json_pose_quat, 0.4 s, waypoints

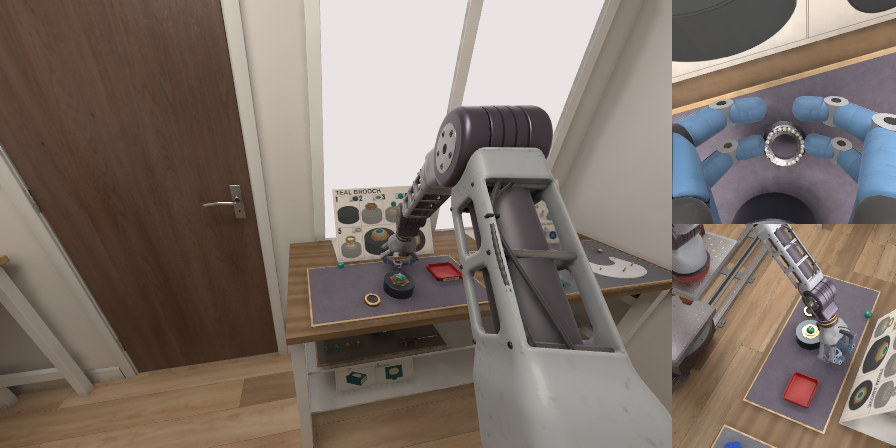R 1005 -173 837, 39 -9 -92, -24 -97 0, 18, tips 18 -20 129, 18 14 128, -18 24 131, -18 -24 131. Camera 329 175 1332, 89 -14 -43, -16 -99 0
{"arm": {"position": [1.005, -0.173, 0.837], "rotation": [0.024, 0.972, -0.119, 0.201], "gripper": 0.018, "thumb": [0.018, -0.020, 0.129], "index": [0.018, 0.014, 0.128], "middle": [-0.018, 0.024, 0.131], "ring": [-0.018, -0.024, 0.131]}}

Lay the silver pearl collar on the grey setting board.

{"arm": {"position": [1.005, -0.173, 0.823], "rotation": [0.024, 0.972, -0.118, 0.200], "thumb": [0.018, -0.020, 0.128], "index": [0.018, 0.014, 0.127], "middle": [-0.018, 0.015, 0.128], "ring": [-0.018, -0.015, 0.128]}}
